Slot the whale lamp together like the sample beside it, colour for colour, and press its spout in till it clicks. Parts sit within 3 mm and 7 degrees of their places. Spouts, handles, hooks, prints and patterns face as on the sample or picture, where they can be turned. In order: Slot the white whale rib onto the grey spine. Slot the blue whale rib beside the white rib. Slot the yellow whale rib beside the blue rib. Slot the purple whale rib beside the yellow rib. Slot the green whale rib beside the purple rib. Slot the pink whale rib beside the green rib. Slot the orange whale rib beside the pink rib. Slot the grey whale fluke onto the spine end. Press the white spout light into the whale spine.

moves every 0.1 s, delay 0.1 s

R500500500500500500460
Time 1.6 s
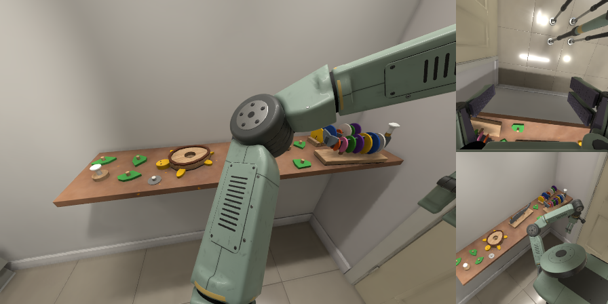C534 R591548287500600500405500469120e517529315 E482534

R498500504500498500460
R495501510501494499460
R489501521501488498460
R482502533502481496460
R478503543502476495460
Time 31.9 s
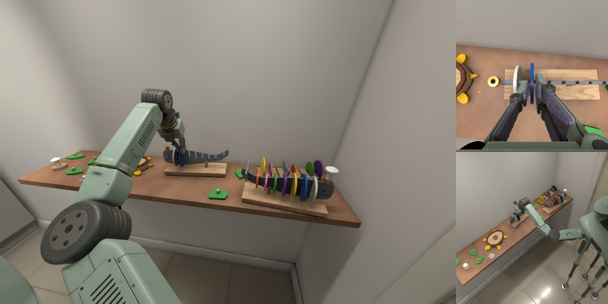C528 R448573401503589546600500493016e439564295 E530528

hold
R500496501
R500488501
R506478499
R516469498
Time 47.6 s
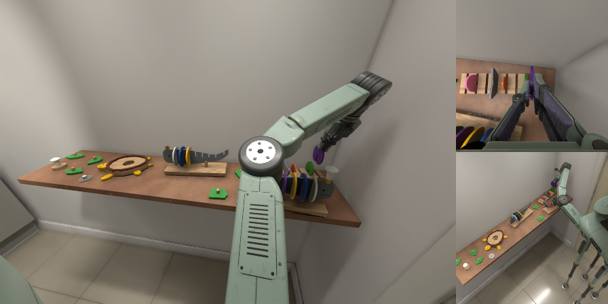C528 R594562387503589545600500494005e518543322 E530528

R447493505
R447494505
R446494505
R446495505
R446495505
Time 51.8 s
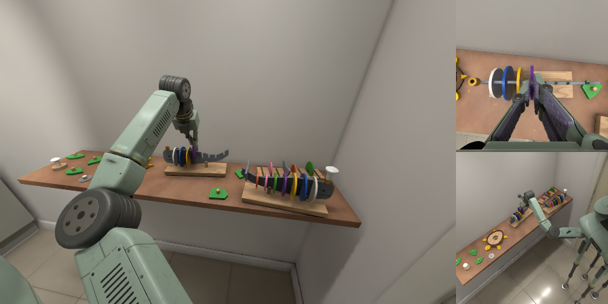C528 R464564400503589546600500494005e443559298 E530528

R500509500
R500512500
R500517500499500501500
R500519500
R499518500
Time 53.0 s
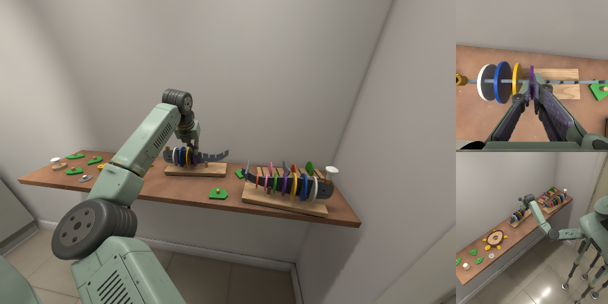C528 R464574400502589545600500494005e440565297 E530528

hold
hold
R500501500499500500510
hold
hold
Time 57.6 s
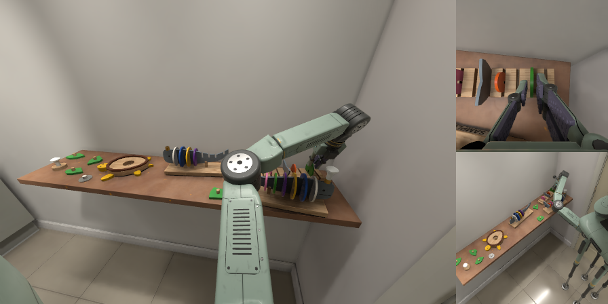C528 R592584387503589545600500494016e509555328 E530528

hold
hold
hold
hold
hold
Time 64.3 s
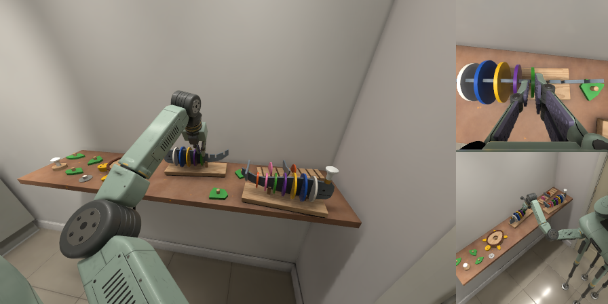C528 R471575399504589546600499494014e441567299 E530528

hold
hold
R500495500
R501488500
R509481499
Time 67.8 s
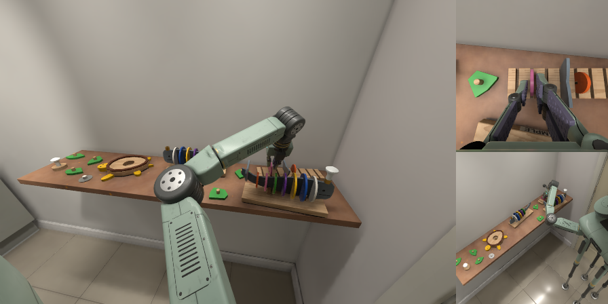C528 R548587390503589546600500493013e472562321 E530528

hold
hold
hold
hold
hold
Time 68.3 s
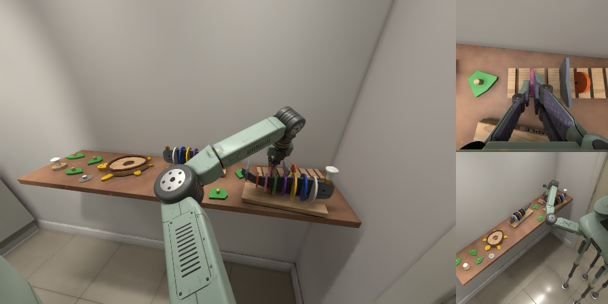C528 R549586390503589546600500493006e472562321 E530528

hold
hold
R500492500
R499481500
R498467500e509486500
R494457501
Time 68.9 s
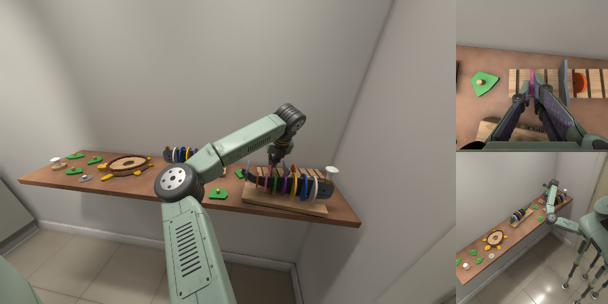C528 R548583390503589545600500493006e472560321 E530528

R479460502
R463466504
R453473506
R450478507
R449480506
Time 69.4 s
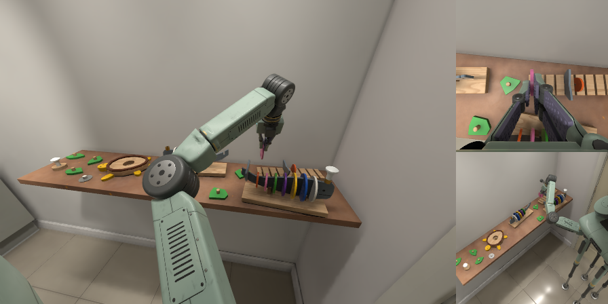C528 R535563392503589546600500493006e469552317 E530528

R448479506
R449481506
R448485507
R446493507
R446502506e481509489
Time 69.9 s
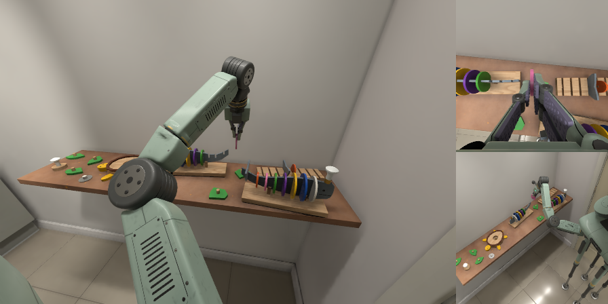C528 R506553395503589545600500493006e458550309 E530528

R449513506
R453519506
R464517505
R479512502
R491506501
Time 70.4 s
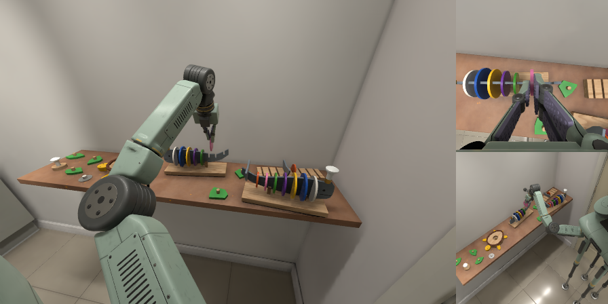C528 R481559398503589545600500493006e449556303 E530528

hold
hold
hold
R500507500
R500514500
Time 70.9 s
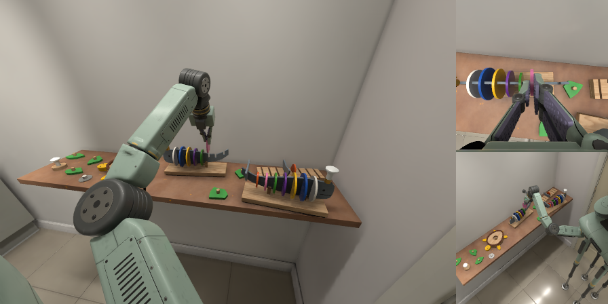C528 R479560399503589546600500493006e447557302 E530528

R500518500
R500516500
R500512500
R500507500
hold
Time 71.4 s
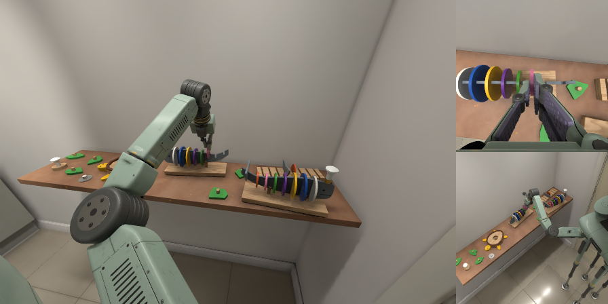C528 R479568399503589546600500493006e445562302 E530528

R500501500
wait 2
R500503500
R500505500
R500507500
R500508500
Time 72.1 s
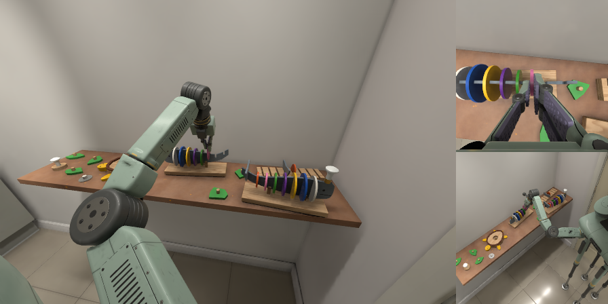C528 R479569399503589546600500493006e444563301 E530528

R500511500
R500514500
R500516500499500500500
R500515500498500500500
R500509500
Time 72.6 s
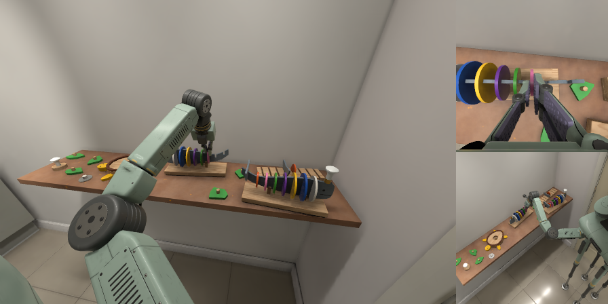C528 R479575399503589546600500493006e442566301 E530528

hold
R500503500499500500500
R500501500
hold
hold
R500501500500500500510
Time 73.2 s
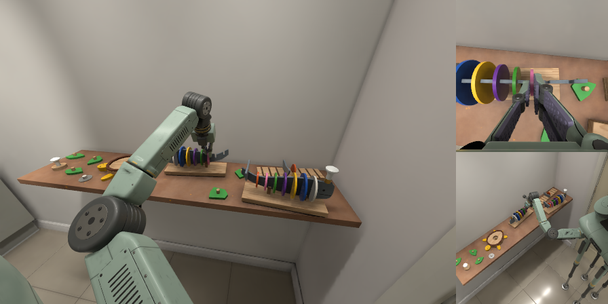C528 R479576399503589545600500493006e442567301 E530528

hold
hold
hold
hold
hold
R500495500
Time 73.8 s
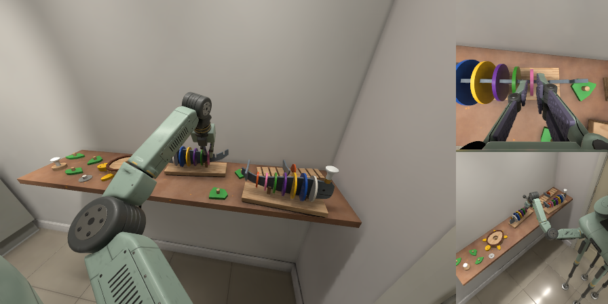C528 R479576399503589545600500493016e442567300 E530528

R501487500
R510480499
R525477498
R542481496
R551491495e519492516
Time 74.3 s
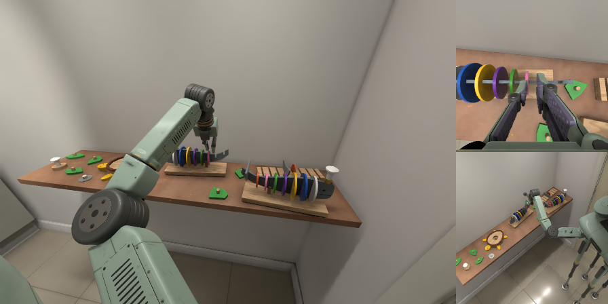C528 R484569398503589546600499493016e446562302 E530528

R555499495
R556504495
R557506494
R556507494
R555509494
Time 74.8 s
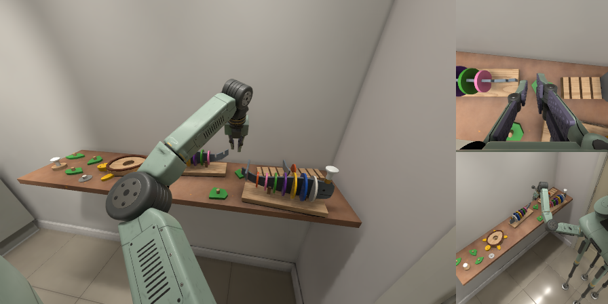C528 R512568395503589546600500494016e456558311 E530528

R555511494
R556511494
R555511495
R555512495e534501517
R554512495e536502516
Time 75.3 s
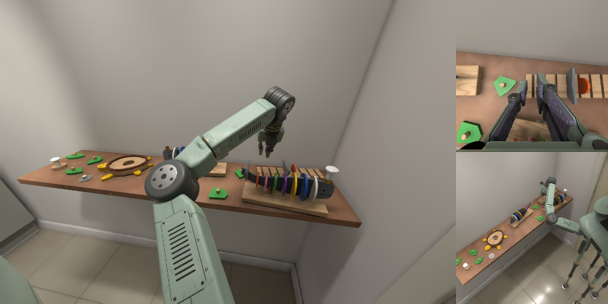C528 R542573392503589545600500494016e471557320 E530528

R554512494e537501514
R553510494500500500500e539500512
R544509495
R531507497
R517503499
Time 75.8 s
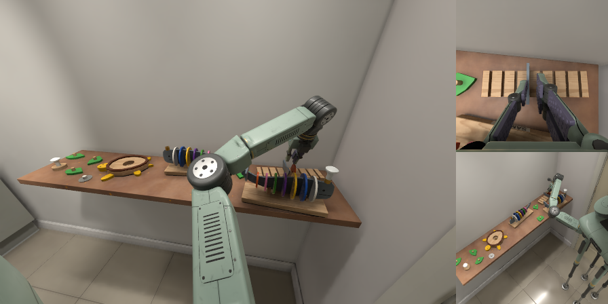C528 R570580389502589545600500494016e491557327 E530528

hold
R501500500
hold
hold
hold
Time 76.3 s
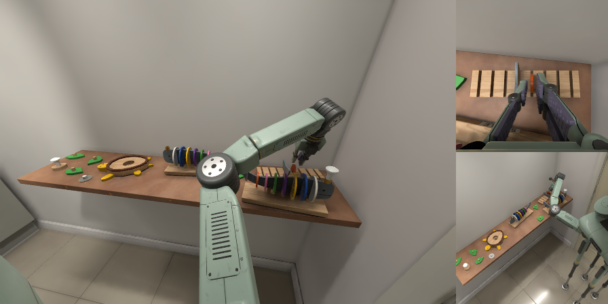C528 R574580389503589545600500494016e495557327 E530528

R500507500
R500514500
R500518500
R500517499
R500511500
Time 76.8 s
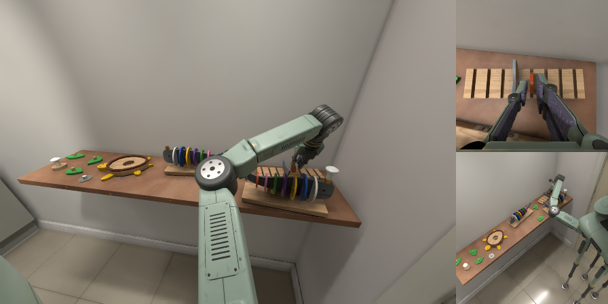C528 R574586389503589545600500494016e494559328 E530528

hold
R499500500
R499500500500500500484
R500500500
hold
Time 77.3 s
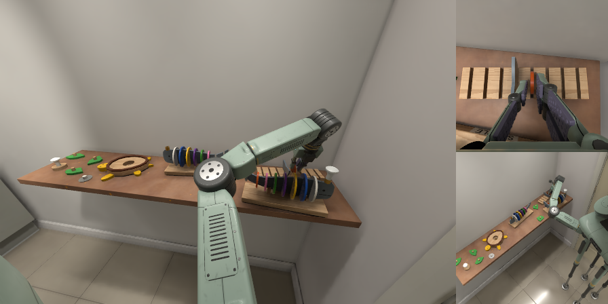C528 R574588389503589545600500494014e493561328 E530528

hold
hold
hold
hold
hold
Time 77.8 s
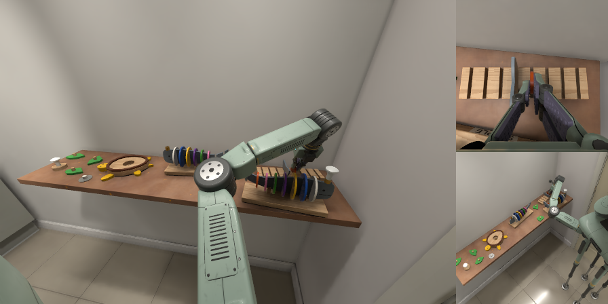C528 R574588389503589545600500494006e493561328 E530528

hold
hold
R500492500
R500483500
R499469500
R496460500
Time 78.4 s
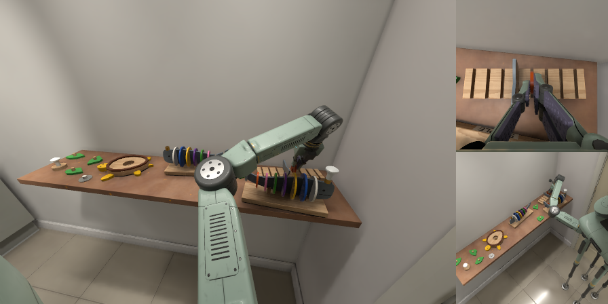C528 R574585389503589545600500494005e494559328 E530528

R483460501
R469467503
R456477505
R450485506
R448489506
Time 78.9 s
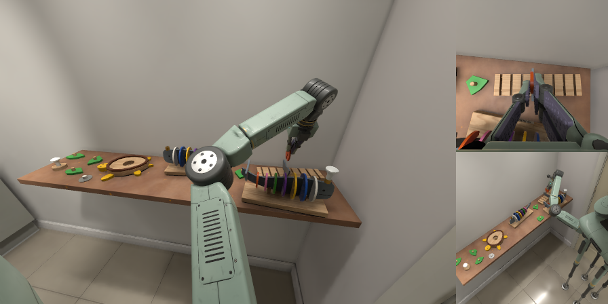C528 R562567390503589545600500494005e489551324 E530528

R447489506e468503490
R448489505
R448489506
R448489506
R449489506
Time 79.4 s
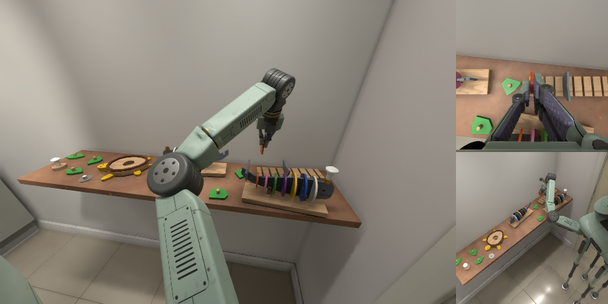C528 R534561393503589545600500494005e471552317 E530528

R448489506
R449489505
R448490505
R448494506
R451505506
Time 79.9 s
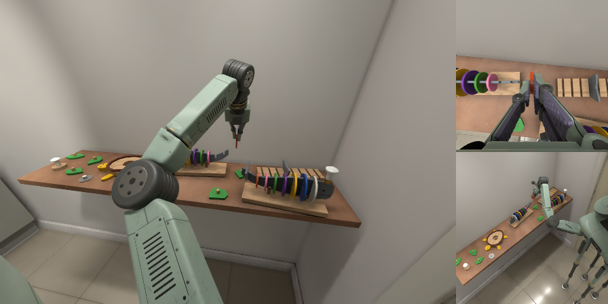C528 R507555396503589545600500494005e459551310 E530528

R456515505
R468517504e484516493
R481513502
R492507501
R498502500
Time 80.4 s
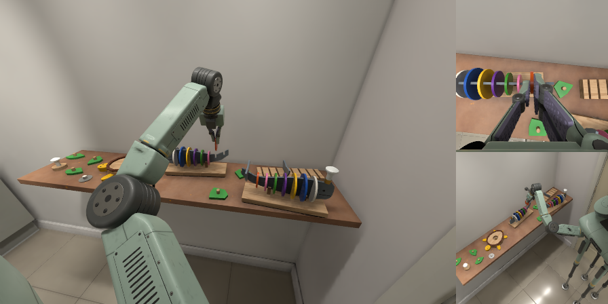C528 R487560398503589545600500494005e450557305 E530528

hold
hold
R500507500
R499515500500501499500
R499519500
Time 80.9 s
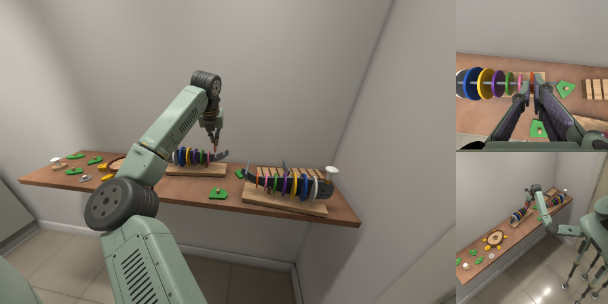C528 R487563398503589545600500494005e449558305 E530528

R500518500
R501513499
R500507500
R500503500499500500500
hold
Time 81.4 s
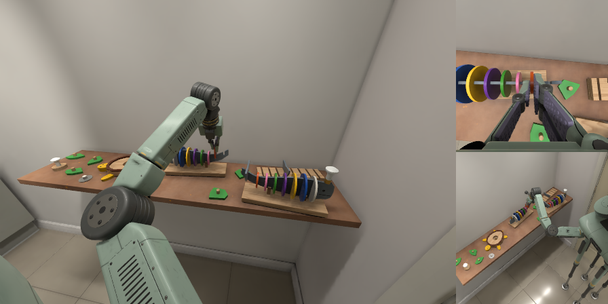C528 R486569398504589545600499493005e446563304 E530528

hold
R500503500
R500506500
R499508500
R499509500
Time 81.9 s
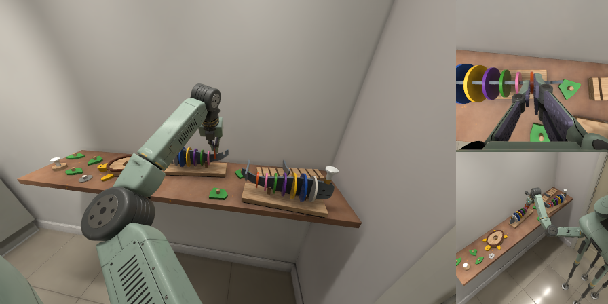C528 R486571398504589545600499493005e446564304 E530528

R500510500
R500512500
R500513500
R500512500499500500500
R500507500
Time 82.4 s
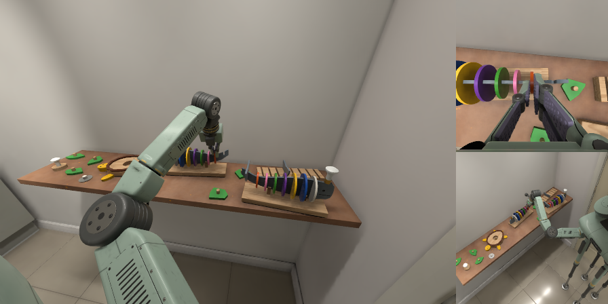C528 R486577398504589545600499493006e445567303 E530528

hold
R500503500
R500501500499500500500
hold
hold
R500501500500500500510
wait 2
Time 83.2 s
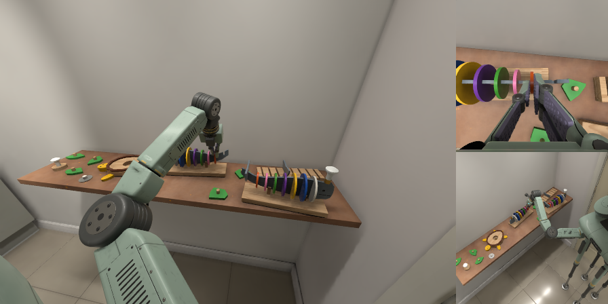C528 R486577398504589545600499493007e444567303 E530528

hold
R502496500
R502488500
R509480499
R522475497
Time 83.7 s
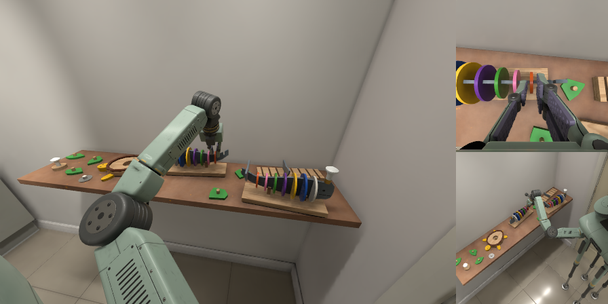C528 R487575398504589545600499493016e445566303 E530528

R537480495
R547491493
R553502492499500500500
R552509492e520499516
R552512492e521502517
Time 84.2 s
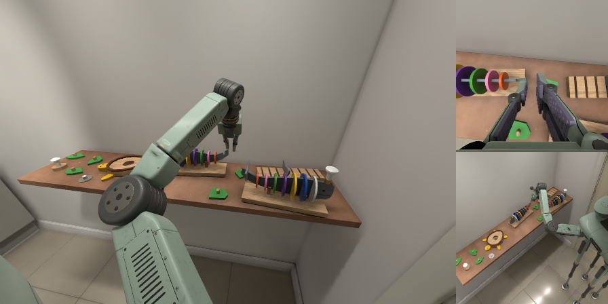C528 R507568395504589545600499493016e454559309 E530528

R554513492500500500500e523502517
R553513492e525500517
R552513492e526500516
R552513492500500500500e528500516
R552513492
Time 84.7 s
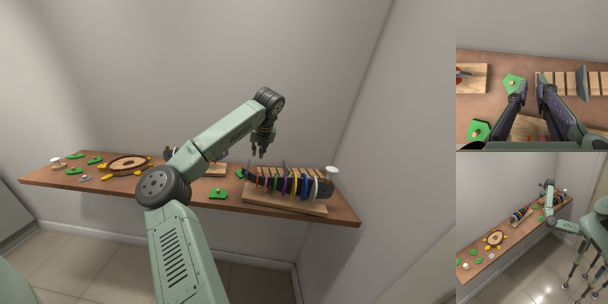C528 R535574391503590544600500493016e466559318 E530528

R552513492
R549512493
R542510494499500500500
R529507495
R516505497
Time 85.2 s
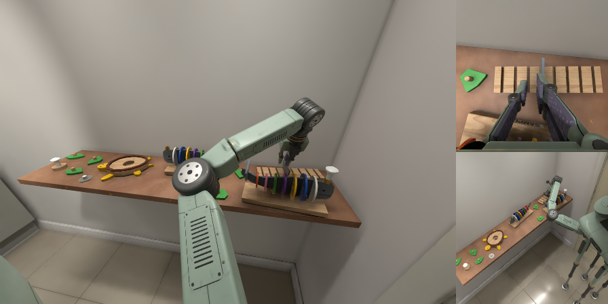C528 R561581387502590544600501493016e483559325 E530528

R506502499
hold
hold
R500507500
R500514501
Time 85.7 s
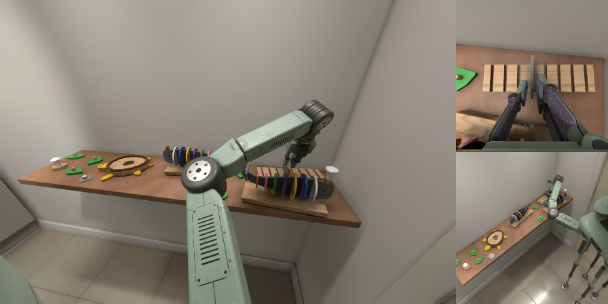C528 R565582386503590544600500493016e486559326 E530528

R500518501
R500517500
R500511500
hold
hold
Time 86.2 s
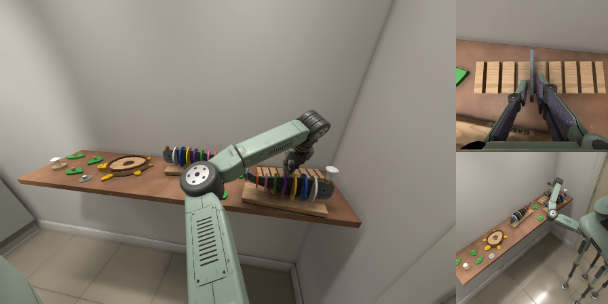C528 R566590386503590544600500493016e485563327 E530528

R500500500500499500484
hold
hold
hold
hold
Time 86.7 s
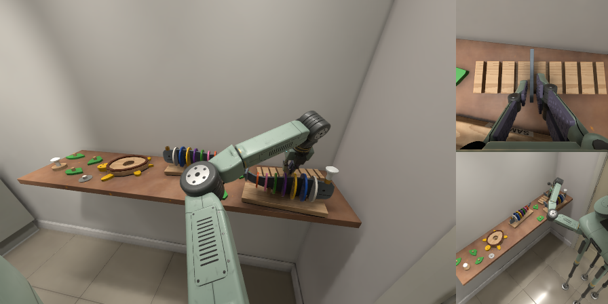C528 R566590386502590544600500494016e485563327 E530528

hold
hold
hold
hold
hold
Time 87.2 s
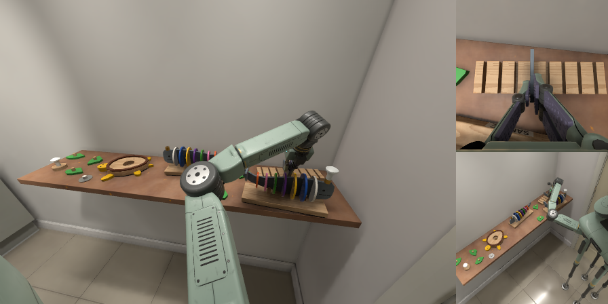C528 R566590386502590544600500494006e485563327 E530528

hold
hold
R500492500
R499482500
R498468500
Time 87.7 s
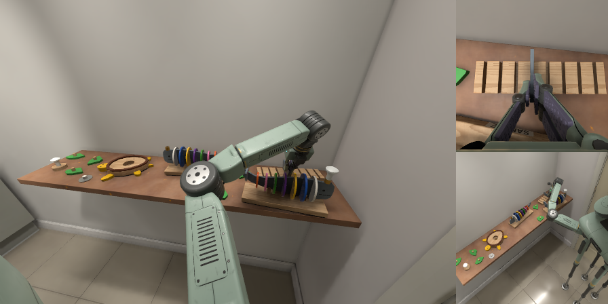C528 R565589386502590544600500494005e485562326 E530528

R494459500
R480461502
R464471504e480492491
R452479506e470499489
R449484507
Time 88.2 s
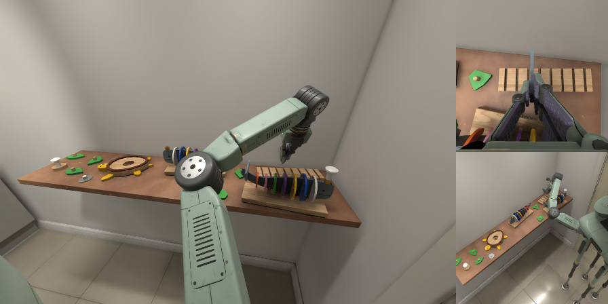C528 R557571387502590544600500494005e483554323 E530528

R449486507
R449486506
R447486506
R448486506
R448486506
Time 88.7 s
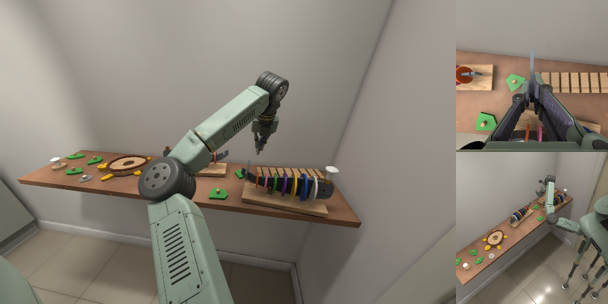C528 R530563391503590544600500494005e467554316 E530528

R448487506
R449492506
R452497506
R463501505
R477503503e492507496
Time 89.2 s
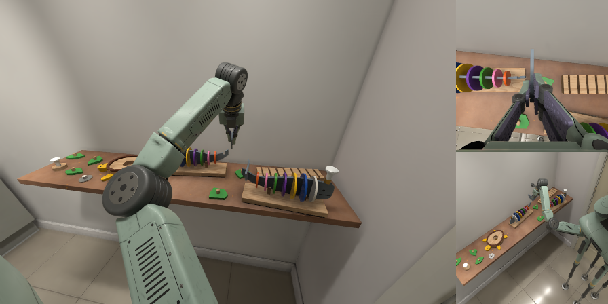C528 R502558394503590543600500494005e455554308 E530528

R489503502
R497501501
hold
hold
R500507500
